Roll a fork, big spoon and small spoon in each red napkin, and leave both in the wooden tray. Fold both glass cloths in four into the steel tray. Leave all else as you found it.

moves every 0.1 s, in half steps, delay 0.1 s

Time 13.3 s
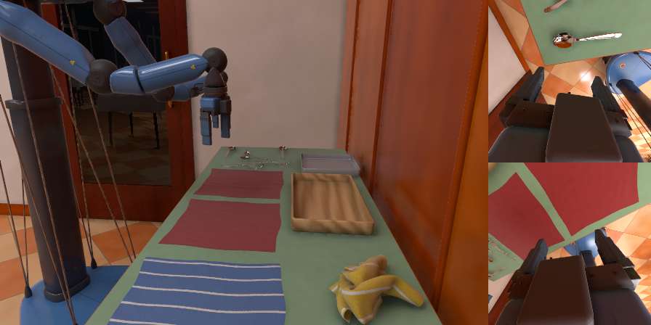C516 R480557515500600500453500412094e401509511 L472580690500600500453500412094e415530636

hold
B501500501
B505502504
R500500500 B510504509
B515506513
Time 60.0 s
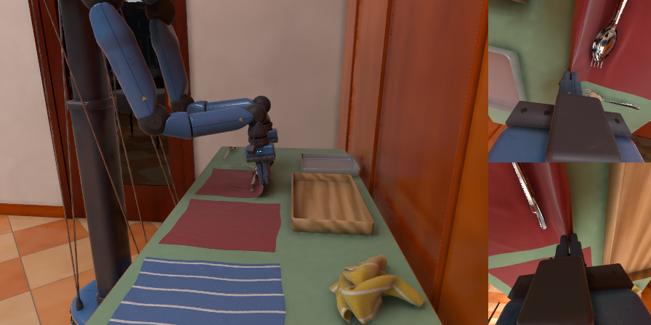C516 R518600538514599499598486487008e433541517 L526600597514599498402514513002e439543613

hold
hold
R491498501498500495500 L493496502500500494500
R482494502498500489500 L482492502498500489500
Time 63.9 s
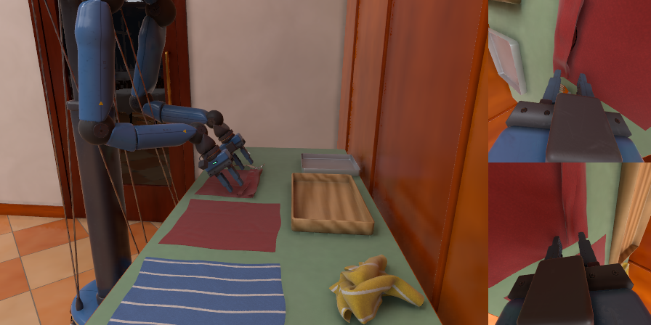C516 R493605541557582493581443489034e395544501 L503604600556582492418557511034e394540623

R476494502 L473496503501500504500
R490498503501500503500
R499500502
hold
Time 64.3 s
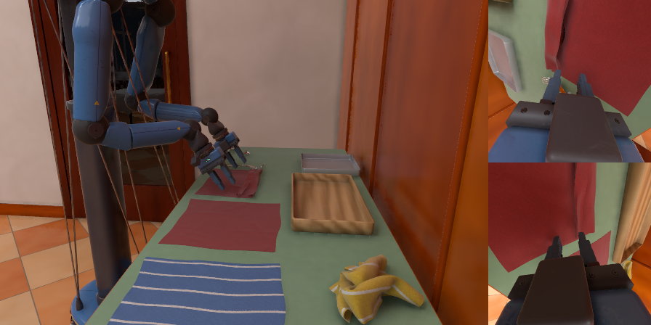C516 R487604542554584493583446489034e393543498 L497603601554584493417554511034e390538624

L500498500
R493498502501500504500 L491498501501500504500
R477498505502500513500 L475500506502500513500
R462498506503500522500 L459500509503500522500
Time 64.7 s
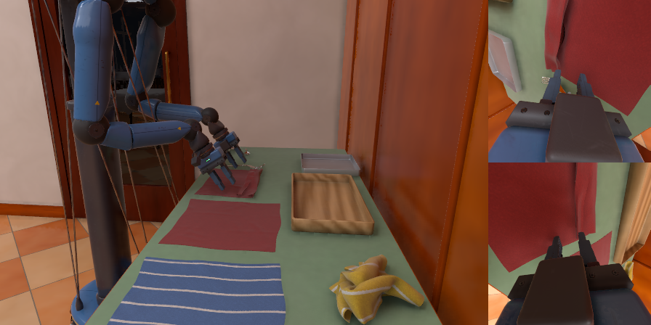C516 R486604542552585493584447489034e393543498 L497603601553585493416553511034e389538624

R451498508505500529500 L447500511505500529500
R445498511505500534500 L440500513505500534500
R443496512505500535500 L436500514505500535500
R445496511505500535500 L440500513505500535500
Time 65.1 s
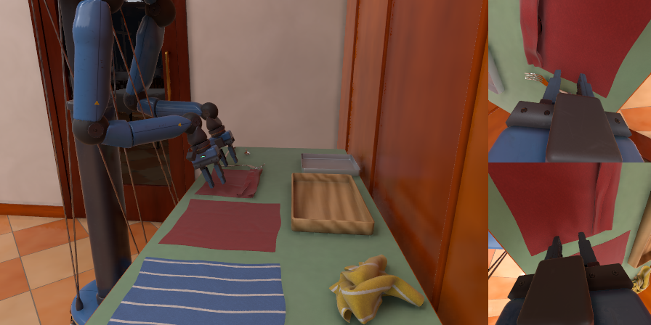C516 R476604544534594496593466488034e393543498 L486603604534594495407534513034e388538623

R454498509503500533500 L449500512505500534500
R463504508503500527500 L461504510503500527500
R473512505503500522500 L472512507503500522500
R480516503502500518500 L479518505502500518500
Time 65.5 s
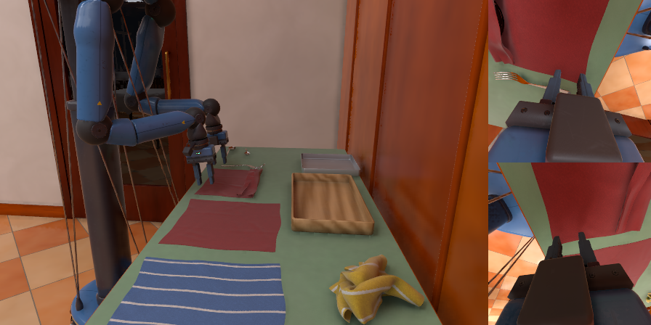C516 R466604546511599499599489487034e395543500 L474604606511599498402511513034e390538622

R486518504502500513500 L483520505502500513500
R491518501501500509500 L490516503501500509500
R496508501
hold
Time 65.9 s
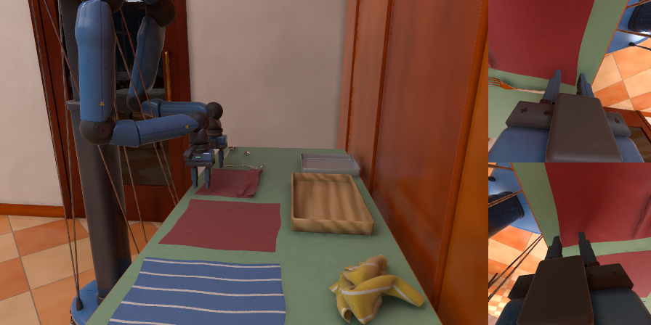C516 R462608547500600500599500487034e396544502 L471608607500600500401500513034e392539621

hold
hold
R500506500 L500506500
R500512500 L502512501
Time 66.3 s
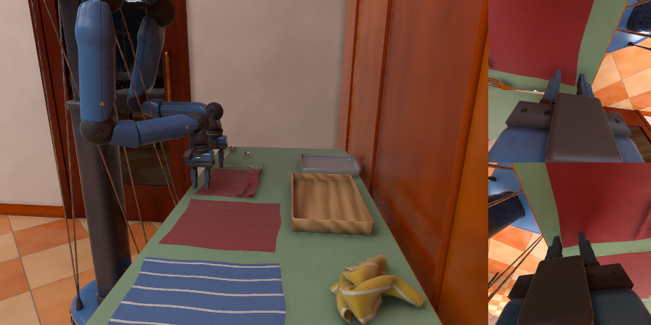C516 R462608547500600500599500487034e396544502 L471608607500600500401500513034e392539621

R503514499 L502514501
R503514499500500500494 L503514499500500500494
R502512501 L503512499
R502508501 L502508501
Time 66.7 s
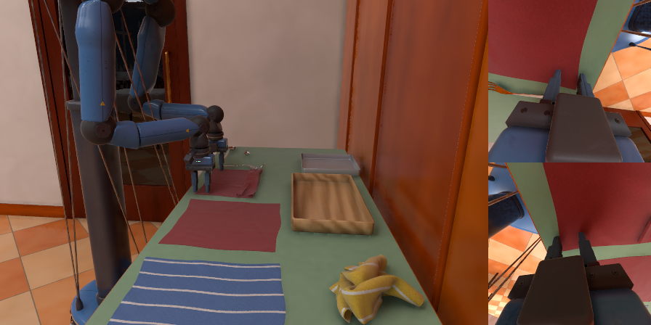C516 R462611547500600500599500487034e397544502 L471611607500600500401500513034e393540621

L502504501
hold
R500504500500500500497
R502504501500500500494 L502504501500500500494
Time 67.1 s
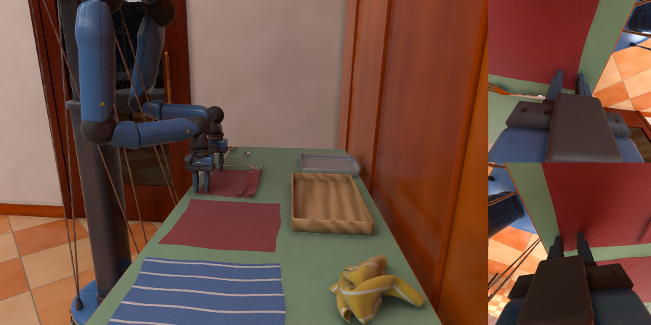C516 R462611547500600500599500487026e397544502 L471611607500600500401500513028e394540621

hold
R503504499500500500497
hold
R503504499500500500497 L503504499500500500494
